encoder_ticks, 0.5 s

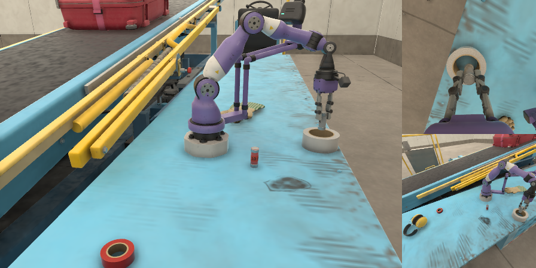R joints -61 29 84 15 66 65, 214 308 864, 10 -5 -99, -32 -95 1, 21. Camera 801 -568 1186, -77 52 -36, 57 82 -1
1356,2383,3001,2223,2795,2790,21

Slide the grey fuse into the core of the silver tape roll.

1345,2395,3002,2204,2775,2817,12
